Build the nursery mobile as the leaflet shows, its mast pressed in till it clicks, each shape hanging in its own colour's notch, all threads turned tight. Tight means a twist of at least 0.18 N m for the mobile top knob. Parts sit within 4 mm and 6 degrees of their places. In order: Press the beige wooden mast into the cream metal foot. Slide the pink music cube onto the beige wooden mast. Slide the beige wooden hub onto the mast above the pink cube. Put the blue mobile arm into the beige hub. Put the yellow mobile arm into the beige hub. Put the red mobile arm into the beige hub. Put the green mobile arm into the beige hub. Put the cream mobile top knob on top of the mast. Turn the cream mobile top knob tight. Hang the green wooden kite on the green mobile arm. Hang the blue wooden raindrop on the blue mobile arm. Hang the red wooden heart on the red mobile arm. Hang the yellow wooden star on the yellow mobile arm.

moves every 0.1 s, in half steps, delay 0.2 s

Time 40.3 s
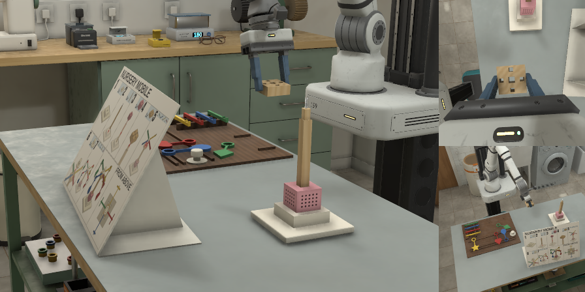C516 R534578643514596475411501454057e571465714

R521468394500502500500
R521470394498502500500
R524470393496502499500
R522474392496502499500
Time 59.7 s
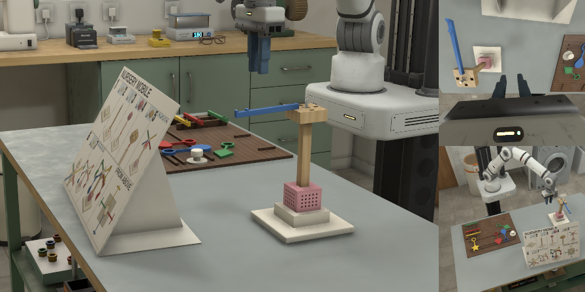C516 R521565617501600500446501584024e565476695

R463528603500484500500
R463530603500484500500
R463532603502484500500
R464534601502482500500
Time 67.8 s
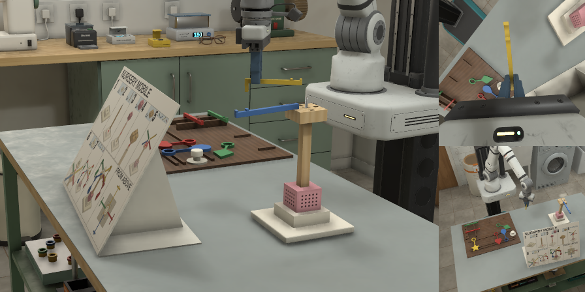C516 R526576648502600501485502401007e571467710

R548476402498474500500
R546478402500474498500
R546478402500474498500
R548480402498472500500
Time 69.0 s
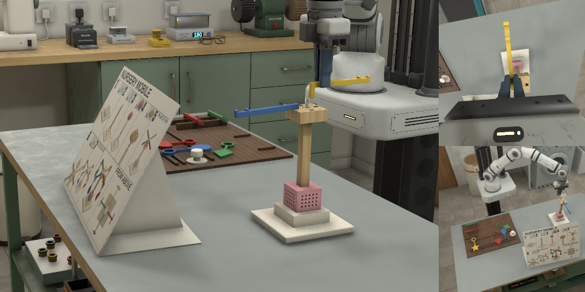C516 R554567590502600502539502408007e576487677

hold
hold
R500500500
hold
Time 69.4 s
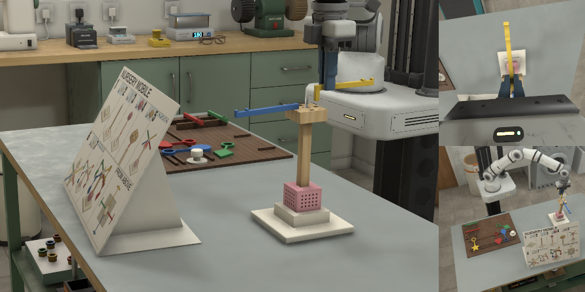C516 R555568587502600502541501409007e576489675

R500502500
R500504500500498498500
R500508500
R500510500
R500510502
R500510502
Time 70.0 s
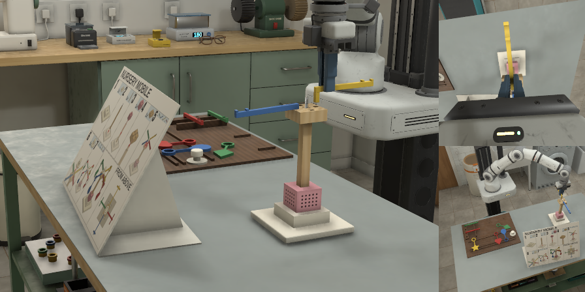C516 R555568587503600502542501409007e576490674

R500510500
R500510500
R502510500
R500510500
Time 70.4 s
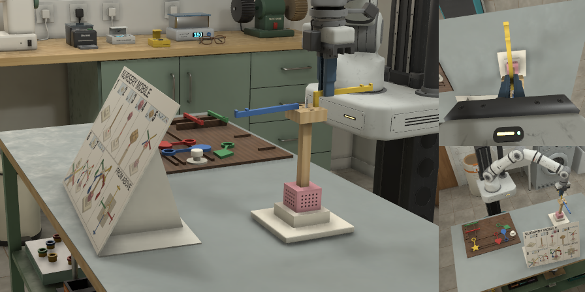C516 R555571587503600502542501409007e576490674

R500510500
R500510500
R500510502
R502508500
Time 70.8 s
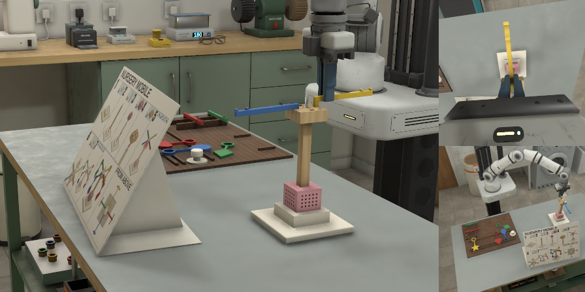C516 R555573587503600502542501409007e576491673

R500508500
R500506500
hold
hold
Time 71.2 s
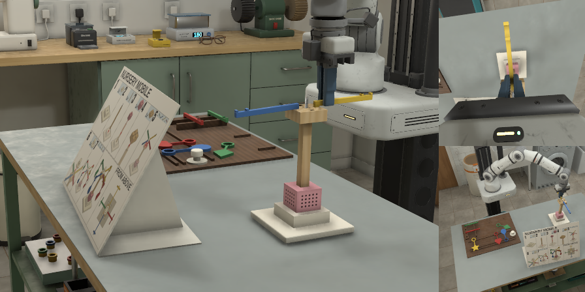C516 R555575587503600502542501409007e576491673

R500500500502500500517
hold
hold
hold
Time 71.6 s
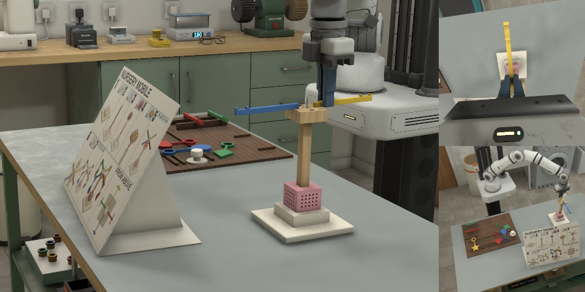C516 R555575587503600502542501409007e576491673

hold
hold
hold
hold
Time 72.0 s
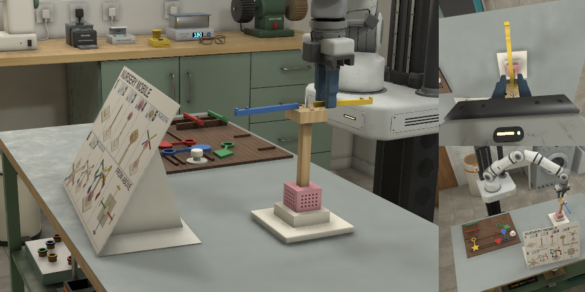C516 R555576587503600503542501409024e576491673

R500484500
R500466502500502500500
R493446515498506500500
R484438533500508500500
R472452563500514500500
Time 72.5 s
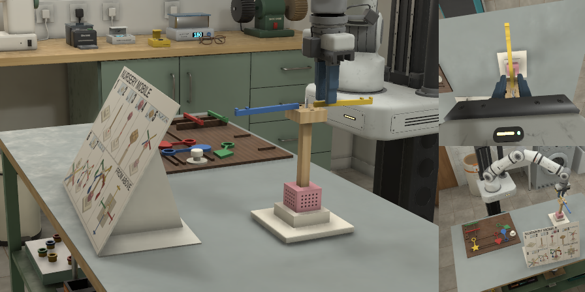C516 R555571588503600503541501409024e576489675

R460474588500518500500
R455494603500520500500
R455504605500520500500
R457512603502520500500
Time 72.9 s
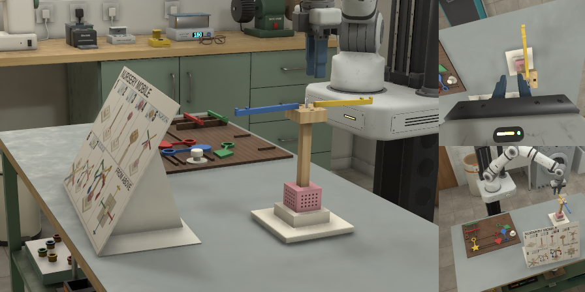C516 R549563600503600502532501405024e575480685

R457516601502520500500
R455518601500520500500
R455522601500520500500
R457524601502520502500
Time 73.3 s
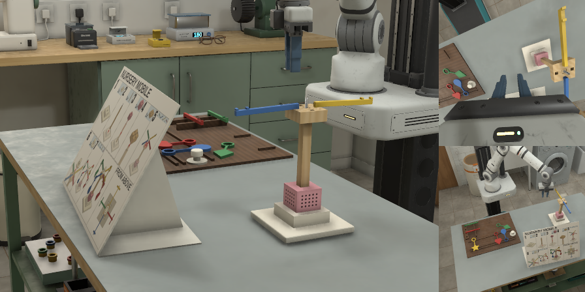C516 R539565625503600501516501401024e574469703

R459526602502520502500
R457528601502520500500
R457530601502520500500
R458532599502522500500
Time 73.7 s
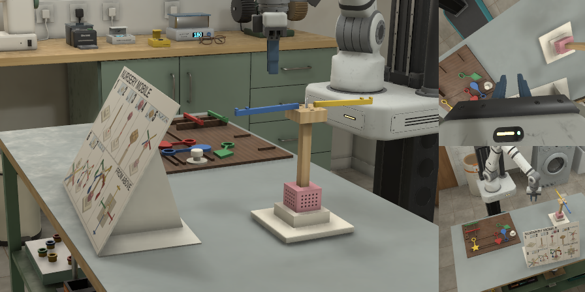C516 R530571647503600501501501400024e573465714

R458532599500522500500
R458532599500522502500
R458534599502522502500
R460536598502522500500
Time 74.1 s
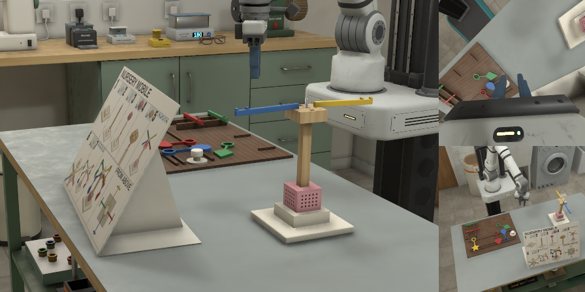C516 R521578668503600500485501401024e571463722

R460536598502522500500
R458538597502524500500
R458538597502524502500
R458538599502524502500
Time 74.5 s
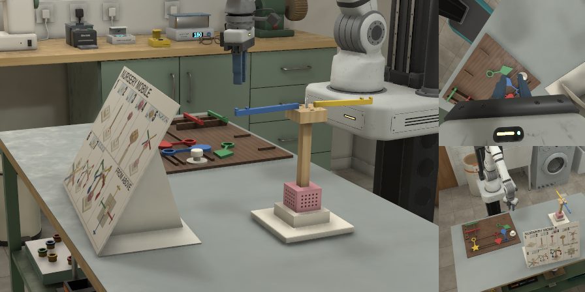C516 R513585689503600500468501405024e566463728

R458538599502524500500
R458540597502524500500
R458540597502524500500
R460540598502524500500
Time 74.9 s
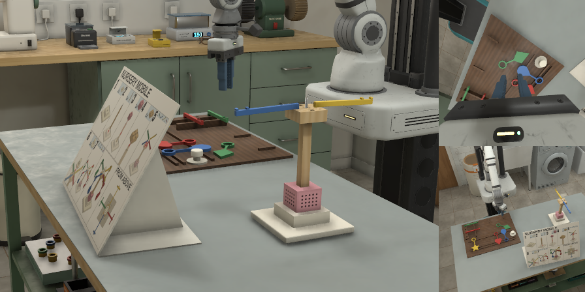C516 R505593708503600500453501411024e561464732

R458540597502524502500
R456542597502526502500
R458542597502526500500
R458540599502526500500
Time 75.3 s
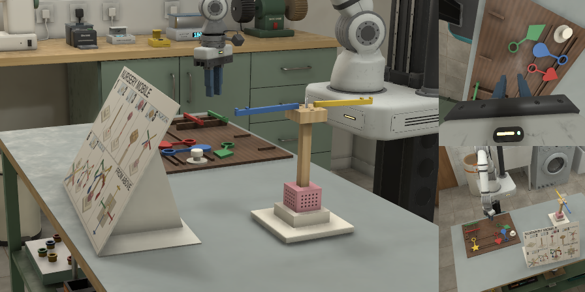C516 R496603731502600500436501423024e548469741

R458540599502526500500
R456540597502526500500
R456538597502526502500
R459536595502524502500
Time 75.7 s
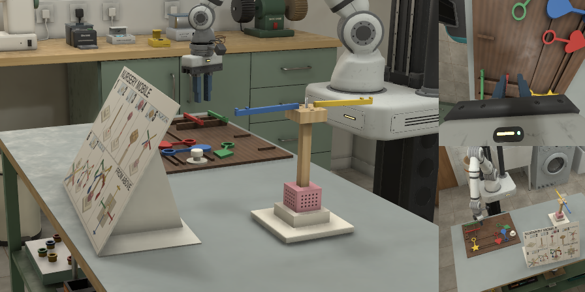C516 R488610750503600499424502435024e539474749

R462532590500524500500
R469524567500518500500
R478514544502512500500
R491506521
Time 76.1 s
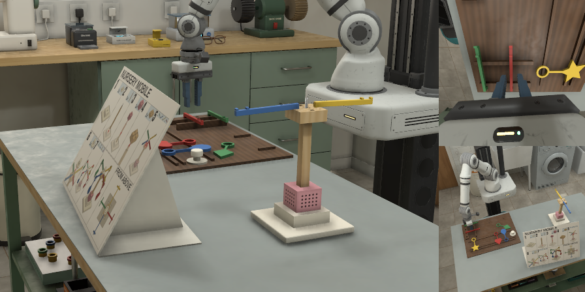C516 R480618770502600499413501450024e530482760

hold
hold
hold
hold
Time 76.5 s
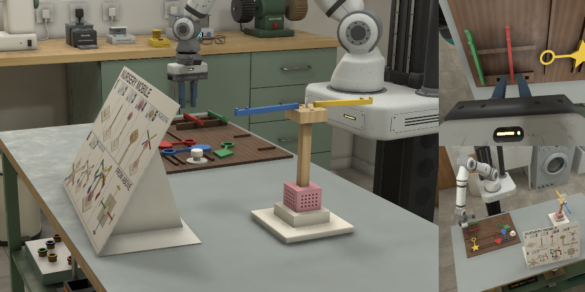C516 R477620776502600500411502455024e528485764

R500514500
R500530500500500502500
R500538500
R500534500
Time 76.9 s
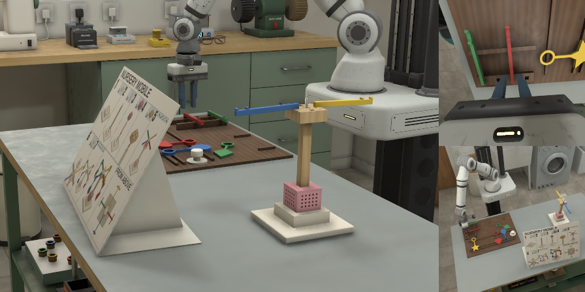C516 R477621776502600500411502455024e528485764

R500520500
hold
hold
R500500500500500500476
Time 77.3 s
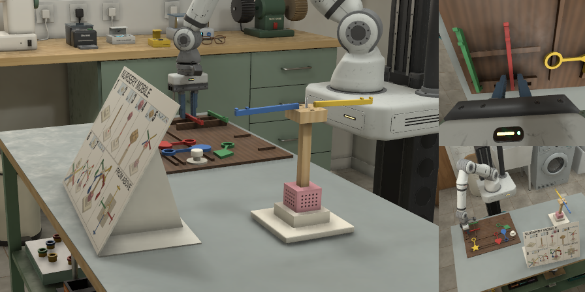C516 R477628776501600500411501455024e524489765

hold
hold
hold
hold
hold
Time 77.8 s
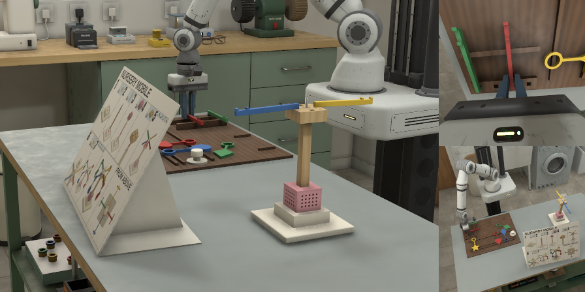C516 R477628776501600499411501455008e524490765

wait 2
R500482500
R502462498
R506436491
R509418479
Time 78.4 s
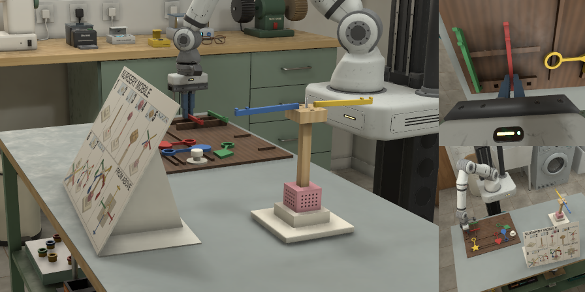C516 R477627776501600500411501455007e525489765

R519416453
R530428427
R536442410
R539452404
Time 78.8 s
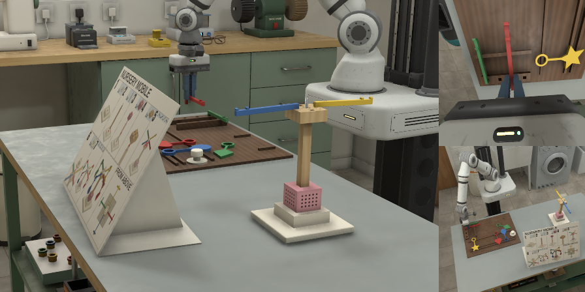C516 R480609769501600500411501455007e538476757

R542458403
R542460401
R543464399498502500500
R545468399
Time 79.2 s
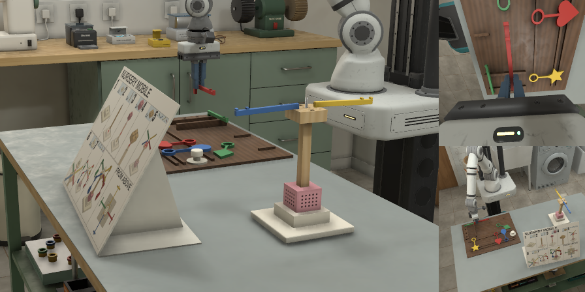C516 R489599748501600500411501455007e550468746

R545468399
R543468397
R545470397
R545470397
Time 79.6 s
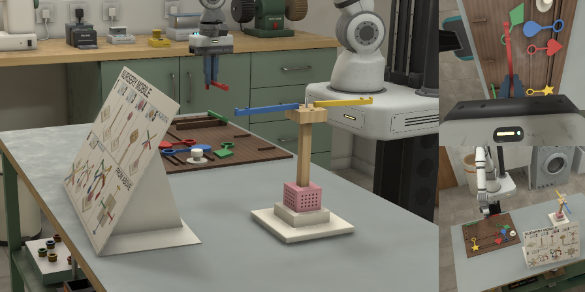C516 R497593730501600500410501456007e558464740

R545470397
R543472397
R543472397498502498500
R543472397
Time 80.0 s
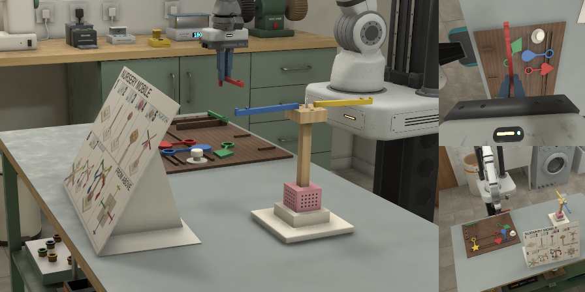C516 R507585705501600501410501456007e568462732

R545472397
R545474395
R543474395
R543474395
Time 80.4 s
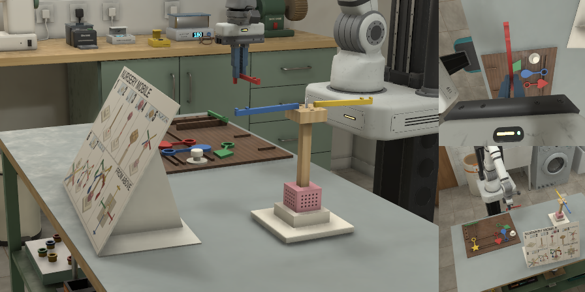C516 R517579683501600501410501456007e573461727

R543474395
R543474395
R542476394498502500500
R542476394
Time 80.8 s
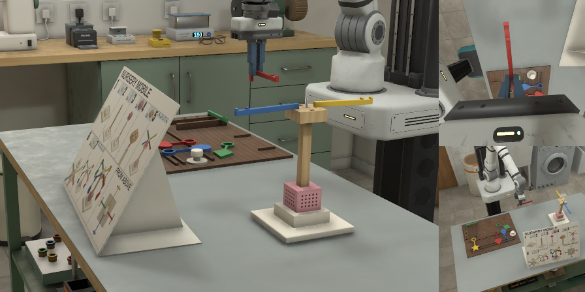C516 R525574664501600501410501456007e574462722

R543476395
R543478397
R541480396
R540480394
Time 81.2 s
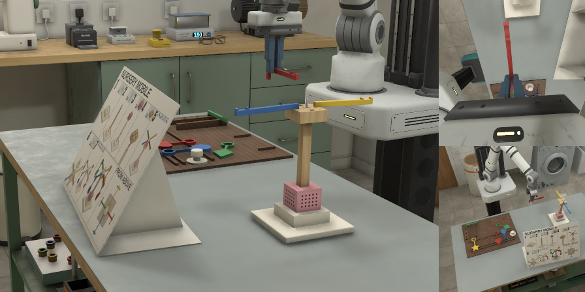C516 R535568639501600501410501457007e575466709

R540480394500502500500
R538482394
R536486393
R534490393
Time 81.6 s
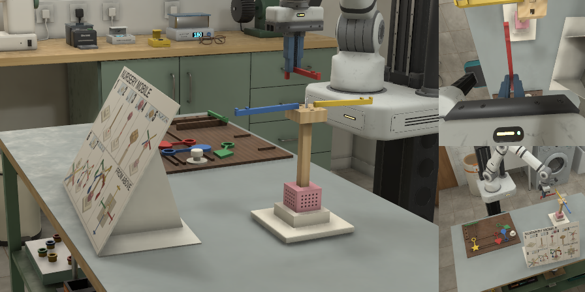C516 R543564616500600501409501458007e575473694

R530496390
R524502389
R513512392
R503522400
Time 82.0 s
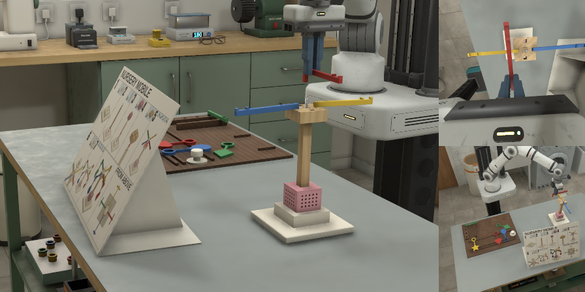C516 R549562596500600501409501458007e575483682

R495524429498502500500
R493522458
R494510482
hold
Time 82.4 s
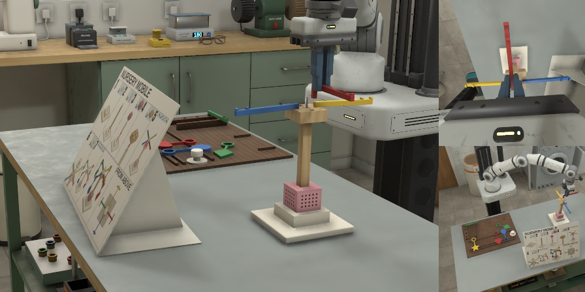C516 R550567574501600501409501459007e573505663

hold
hold
R500498500
hold
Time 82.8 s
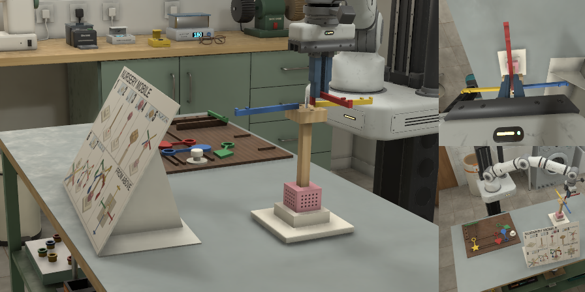C516 R550568573501600501409501459007e573506663

R500502500
R500504500
R500508500
R500508500
R500508502
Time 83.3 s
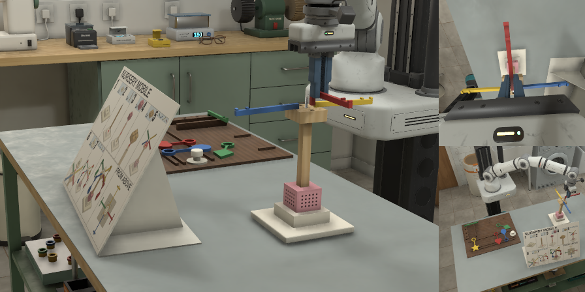C516 R550569573501600501409501459007e573506663

R500510502
R500510500
R500510500
R500510500
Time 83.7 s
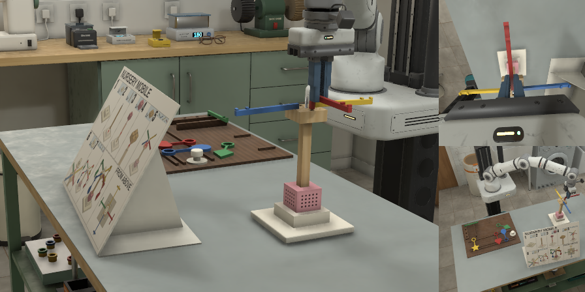C516 R550571573501600501409501459007e573506663

R502510500
R502510500
R500510500
R500508500
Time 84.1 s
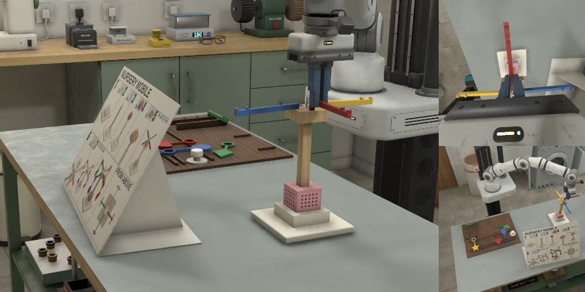C516 R550573573501600501409501459007e573506663

R500508500
R500508500
R500506500
hold
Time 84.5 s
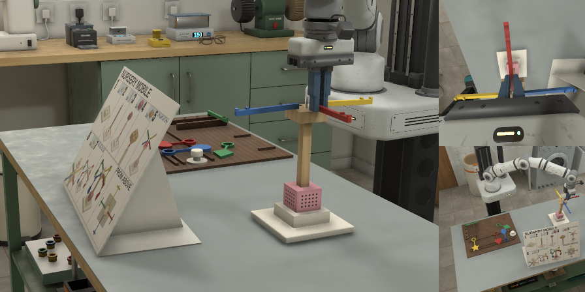C516 R550575573501600501409501459007e573506662

hold
R500500502500500500517
hold
R500500500
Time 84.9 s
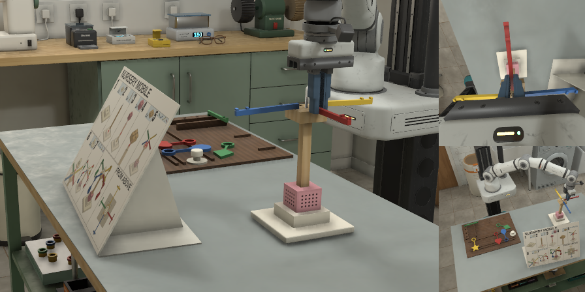C516 R550576573501600501409501459007e573506662

hold
hold
hold
R500482500
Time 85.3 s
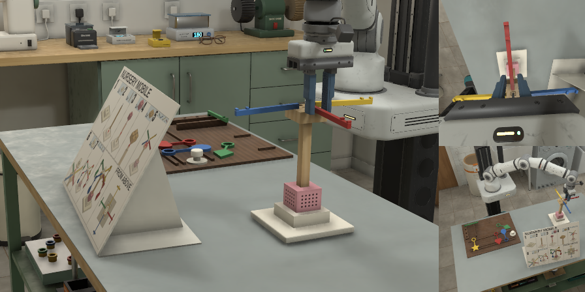C516 R550576573501600501409501459024e573507662

R499464504
R496444520
R489436539
R481450569
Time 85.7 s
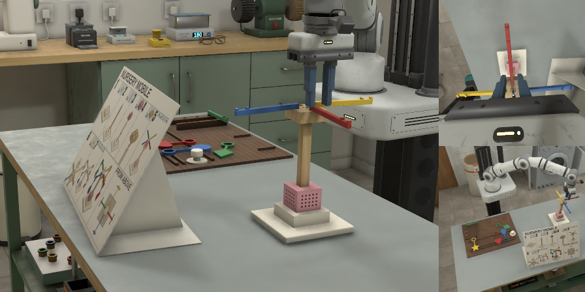C516 R549569574501600501409501459024e573504664

R473472594
R468488608
R468498610
R470508610
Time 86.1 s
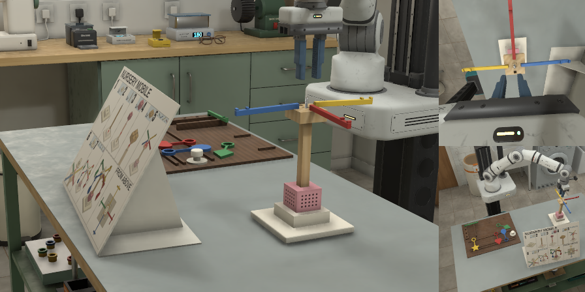C516 R544562593501600500409501459024e573486679

R470514610
R472520609502498500500
R473522607
R471524606
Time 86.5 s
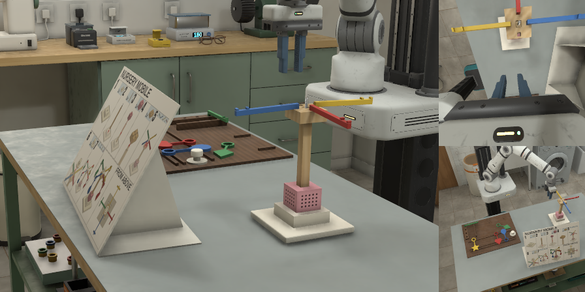C516 R538565616501600500409501458024e573473696

R470526608
R473530607
R473532605
R471532604
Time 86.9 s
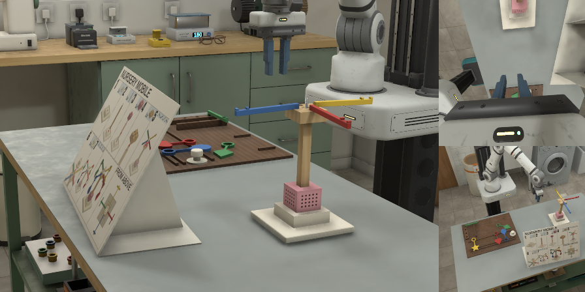C516 R532571639501600500409501458024e573467709

R471532606
R473534605
R473536605
R473536605502498500500
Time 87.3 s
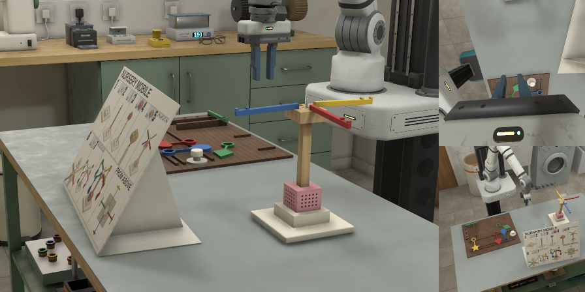C516 R527577659501600500409501458024e573464717

R473536605
R473536603
R473536603
R471538604
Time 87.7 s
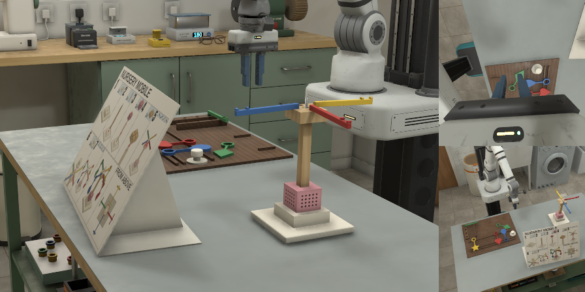C516 R522585682501600501410501457024e572462725

R471538604
R471538604502498500500
R471538604
R473538605
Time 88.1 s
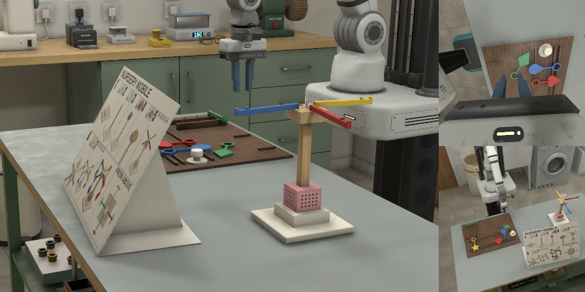C516 R515594707502600500410502457024e566462732

R471538604
R471536604
R471536604
R471536604502498500500
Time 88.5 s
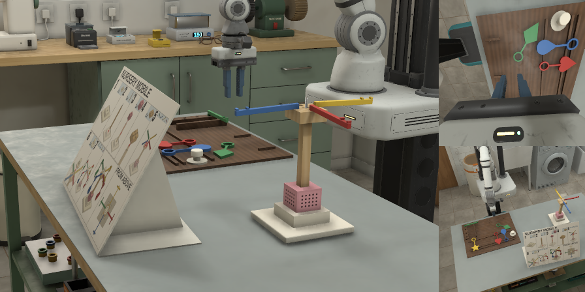C516 R510602729502600500410502456024e558465739

R469536606
R469534606
R471534606
R469534606
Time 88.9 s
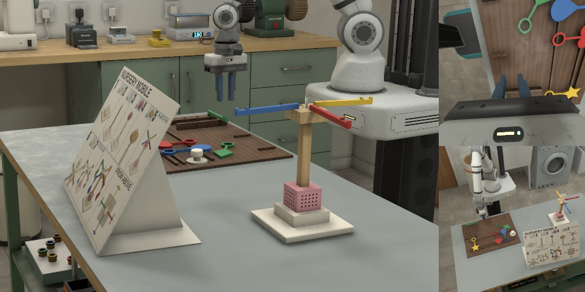C516 R504610751502600500410502455024e548469749

R469532606
R469530604502498498500
R473528596
R478520573
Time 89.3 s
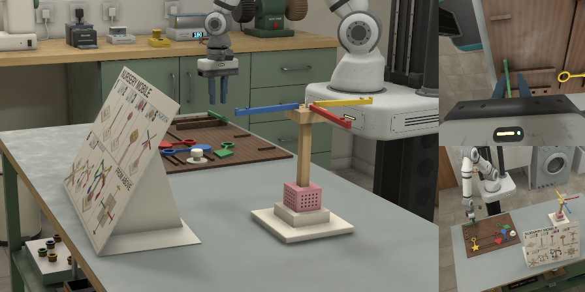C516 R498617774502600500411502455024e539476762

R485512548500500500500
R493506523
R496502507
hold
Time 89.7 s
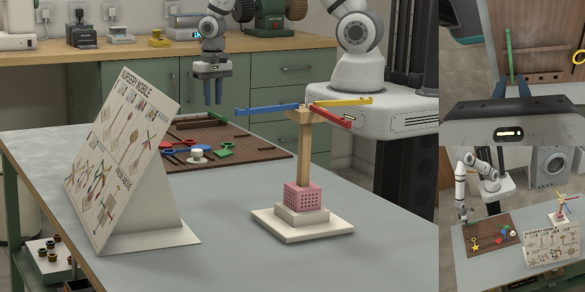C516 R495620785503600500411502455024e536480769

hold
R500514500500500502500
R498530502
R498538502500500502500
